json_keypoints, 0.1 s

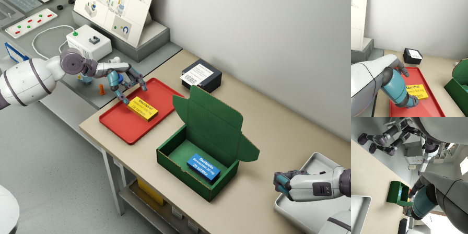R 821 -332 212, 43 64 -64, -83 56 0, 15, tips 22 33 153, 23 83 154, 9 54 93. L 841 303 76, 1 -74 -67, -100 -1 -1, 47, tips 22 -12 154, 22 -104 155, 9 -54 93. Base. Camera 223 -467 1083, 48 44 -76, 67 -74 0
{"right": {"points": [769.3, -407.9, 288.9, 835.4, -341.4, 212.0, 806.1, -321.7, 212.0], "thumb": [21.8, 32.8, 153.1], "index": [23.0, 82.9, 154.4], "middle": [8.8, 54.1, 93.3]}, "left": {"points": [839.4, 392.1, 155.9, 807.6, 302.4, 75.5, 874.2, 303.2, 75.9], "thumb": [21.8, -11.9, 153.5], "index": [21.6, -103.6, 155.2], "middle": [8.8, -54.3, 92.5]}, "base": [0.0, 0.0, 0.000]}

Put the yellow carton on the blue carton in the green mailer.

{"right": {"points": [769.1, -408.3, 289.0, 835.2, -341.8, 212.1, 805.8, -322.0, 212.2], "thumb": [21.6, 32.1, 153.2], "index": [22.9, 83.3, 154.5], "middle": [8.7, 54.1, 93.4]}, "left": {"points": [840.4, 393.7, 154.6, 808.4, 304.1, 74.2, 875.1, 304.8, 74.5], "thumb": [22.0, -12.4, 153.5], "index": [21.6, -103.8, 155.2], "middle": [8.8, -54.2, 92.5]}, "base": [0.0, 0.2, 0.000]}
